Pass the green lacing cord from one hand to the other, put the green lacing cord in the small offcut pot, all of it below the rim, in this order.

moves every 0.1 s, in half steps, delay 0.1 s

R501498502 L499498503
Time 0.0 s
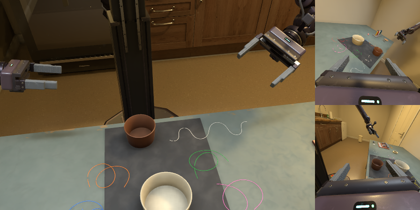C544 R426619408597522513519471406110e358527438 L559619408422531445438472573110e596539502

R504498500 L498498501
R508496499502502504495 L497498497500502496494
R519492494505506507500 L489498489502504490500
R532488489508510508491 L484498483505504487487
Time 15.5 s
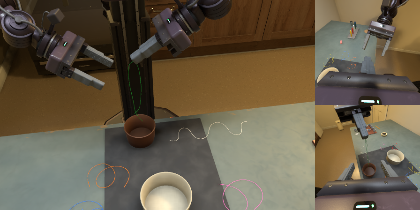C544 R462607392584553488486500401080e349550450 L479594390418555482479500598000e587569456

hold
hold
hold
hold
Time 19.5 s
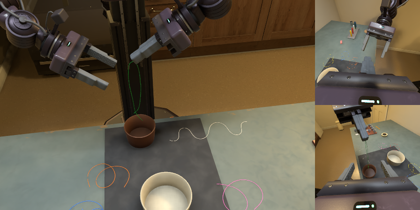C544 R466607392584553488486500401080e350550448 L479594390418555482479500598000e587569456

R564498492
R564496492
R555496496
R542496497500500500460 L502498504
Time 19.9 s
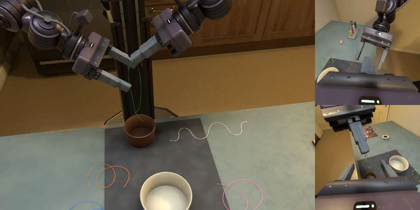C544 R480606390584553489487500401080e355554436 L479594390418555482479500598000e587569456

R529496501500500500460
R518496501500500500460
hold
hold
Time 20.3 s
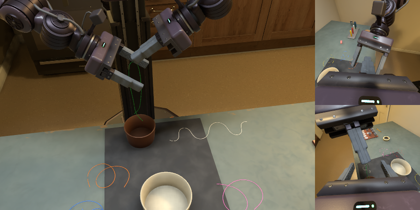C544 R485606389584553489487500401073e359555430 L479594390418555482479500598000e587569456

R501498502500500500460
R501498502500500500460
R501498502498500501460
hold
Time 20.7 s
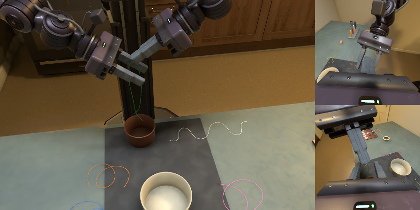C544 R485606389584553489487500401040e360555429 L479594390418555482479500598000e587569456

hold
hold
hold
hold
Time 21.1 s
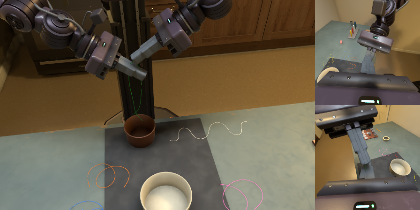C544 R485606389584553489487500401000e360555429 L479594390418555482479500598000e587569456

hold
hold
hold
hold
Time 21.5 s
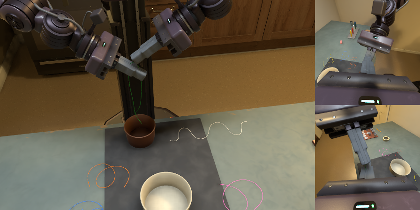C544 R485606389584553489487500401000e360555429 L479594390418555482479500598000e587569456

hold
hold
hold
hold
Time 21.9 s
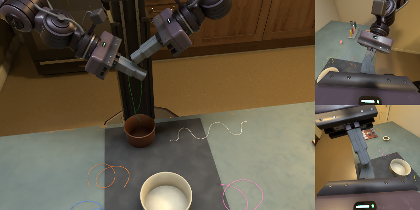C544 R485606389584553489487500401000e360555429 L479594390418555482479500598000e587569456

hold
hold
hold
hold
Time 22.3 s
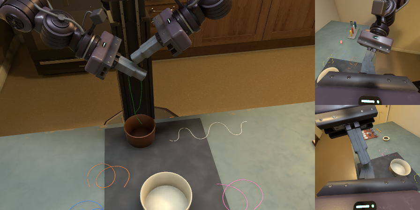C544 R485606389584553489487500401000e360555429 L479594390418555482479500598000e587569456

hold
hold
hold
hold
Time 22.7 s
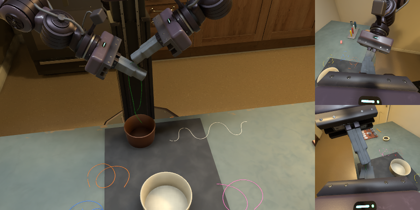C544 R485606389584553489487500401000e360555429 L479594390418555482479500598000e587569456

hold
hold
hold
hold
hold
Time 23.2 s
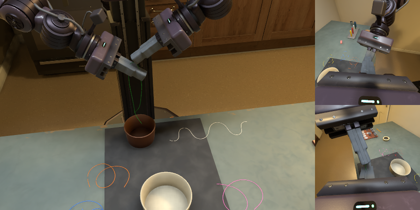C544 R485606389584553489487500401000e360555429 L479594390418555482479500598000e587569456

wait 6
L501498502500500500516
hold
hold
hold
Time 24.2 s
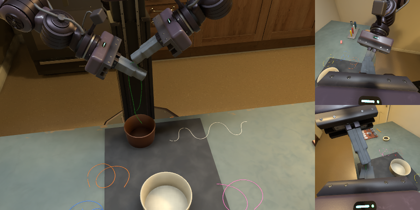C544 R485606389584553489487500401000e360555429 L479594390418555482479500598000e587568456

hold
hold
L502500504
L507498506
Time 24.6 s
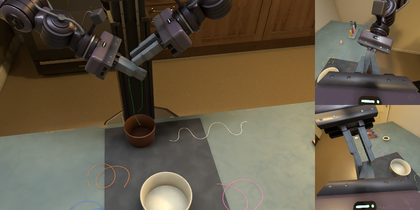C544 R485606389584553489487500401000e360555429 L479594390418555482479500598016e587568456

L516496506
R501498502500502500500 L530492509
R501500502500506500500 L544490512500500500516
R501500502501510502500 L561490515
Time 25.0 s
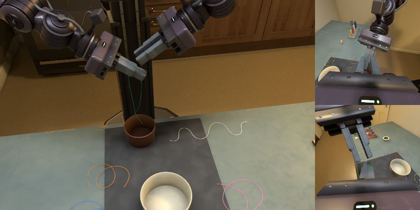C544 R485606389584553488486500401000e359555429 L483594391418555482479500598016e589568459

R500500500501516502500 L573490519498500501540
R501498497502522504500 L578492519501500502540
R501498497502526504500 L576494520501500502540
R501498497500526504500 L564496516500500500540
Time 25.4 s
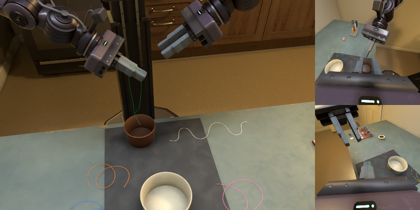C544 R485606388581555479474501403000e359556430 L498592394418554482479500598030e596565469

R499500498500522504500 L549498512500502500540
R497500497501516502500 L531498506500502500540
R497500499501510502500 L515498504500500500537
hold
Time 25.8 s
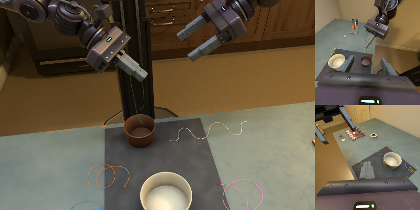C544 R485606387575557466458500409000e360556429 L509591396418554482479500598087e600563477

R499498503500502500500
hold
hold
hold
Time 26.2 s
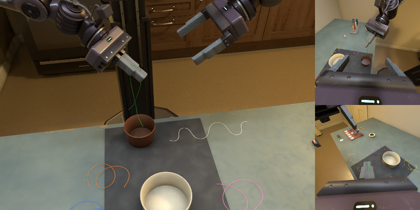C544 R485606387574557464456500410000e360556429 L510591397418554482479500598110e600563478

hold
hold
R498500501 L496498502
hold
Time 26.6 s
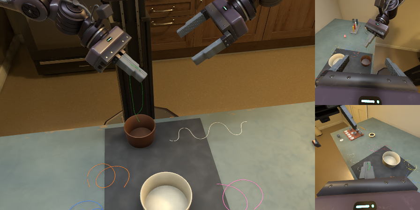C544 R485606387574557464456500410000e360556429 L510591397418554482479500598110e600563477

hold
hold
hold
hold
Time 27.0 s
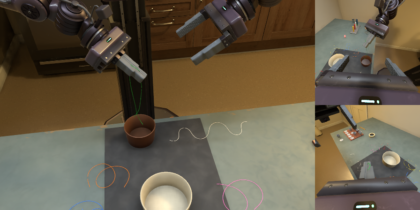C544 R485606387574557464456500410000e360556429 L509591396418554482479500598110e600563477

hold
hold
hold
hold
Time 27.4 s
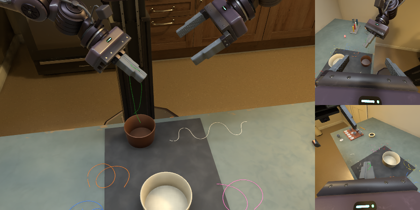C544 R485606387574557464456500410000e360556429 L510591396418554482479500598110e600563477

hold
hold
hold
hold
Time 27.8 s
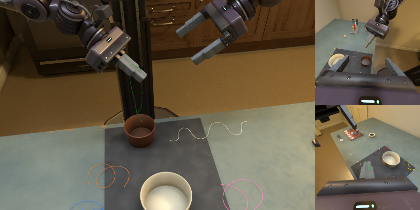C544 R485606387574557464456500410000e360556429 L510591396418554482479500598110e600563477

hold
hold
hold
hold
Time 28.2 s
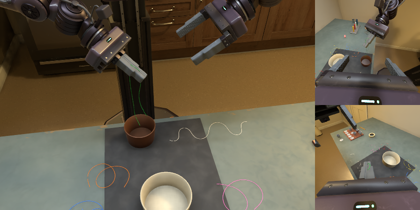C544 R485606387574557464456500410000e360556429 L510591396418554482479500598110e600563477

hold
hold
hold
hold
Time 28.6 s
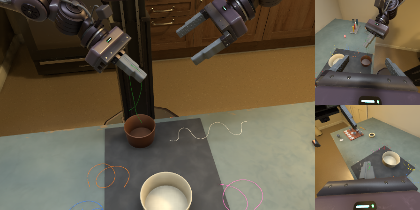C544 R485606387574557464456500410000e360556429 L510591396418554482479500598110e600563477

hold
hold
hold
hold
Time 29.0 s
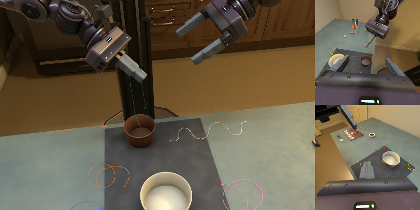C544 R485606387574557464456500410000e360556429 L510591396418554482479500598110e600563477

hold
hold
hold
hold
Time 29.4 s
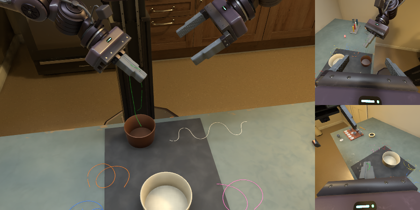C544 R485606387574557464456500410000e360556429 L510591396418554482479500598110e600563477

hold
hold
hold
hold
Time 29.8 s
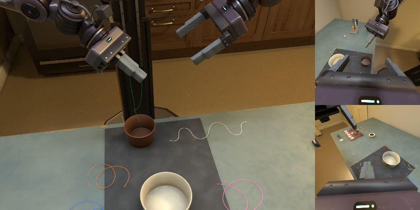C544 R485606387574557464456500410000e360556429 L510591396418554482479500598110e600563477

hold
hold
hold
hold
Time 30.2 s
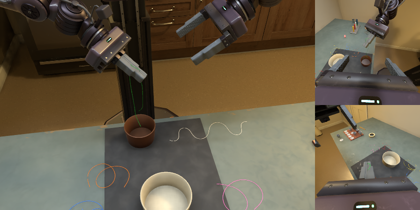C544 R485606387574557464456500410000e360556429 L510591396418554482479500598110e600563477

hold
hold
hold
hold
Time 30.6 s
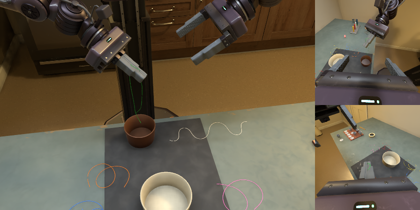C544 R485606387574557464456500410000e360556429 L510591396418554482479500598110e600563477

hold
hold
hold
hold
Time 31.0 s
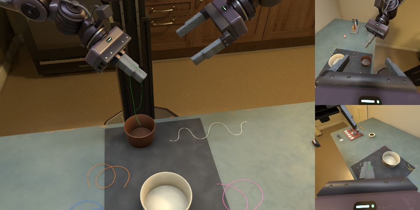C544 R485606387574557464456500410000e360556429 L510591396418554482479500598110e600563477

hold
hold
hold
hold
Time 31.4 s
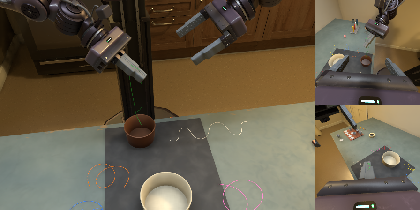C544 R485606387574557464456500410000e360556429 L510591396418554482479500598110e600563477

hold
hold
hold
hold
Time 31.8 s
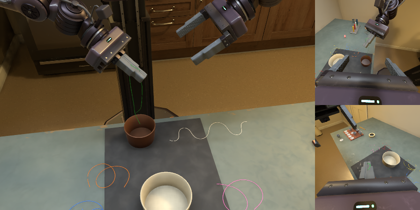C544 R485606387574557464456500410000e360556429 L510591396418554482479500598110e600563477

hold
hold
hold
hold
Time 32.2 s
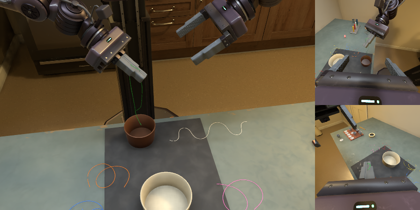C544 R485606387574557464456500410000e360556429 L510591396418554482479500598110e600563477

hold
hold
hold
hold
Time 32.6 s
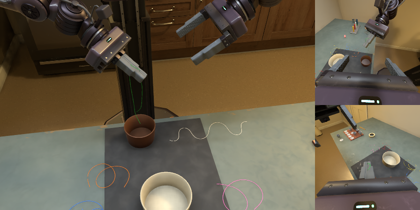C544 R485606387574557464456500410000e360556429 L510591396418554482479500598110e600563477

hold
hold
hold
hold
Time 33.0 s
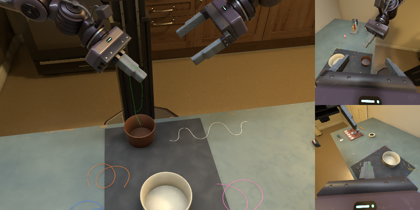C544 R485606387574557464456500410000e360556429 L510591396418554482479500598110e600563477

hold
hold
hold
hold
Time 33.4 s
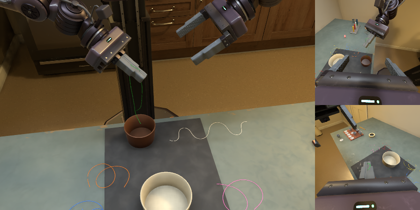C544 R485606387574557464456500410000e360556429 L510591396418554482479500598110e600563477

hold
hold
hold
hold
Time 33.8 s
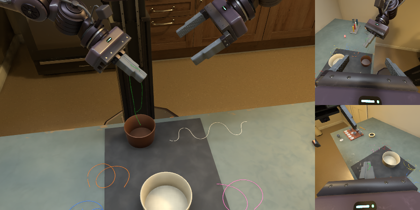C544 R485606387574557464456500410000e360556429 L510591396418554482479500598110e600563477

hold
hold
hold
hold
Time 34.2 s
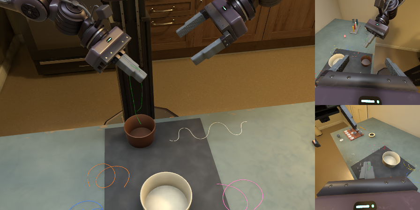C544 R485606387574557464456500410000e360556429 L510591396418554482479500598110e600563477

hold
hold
hold
hold
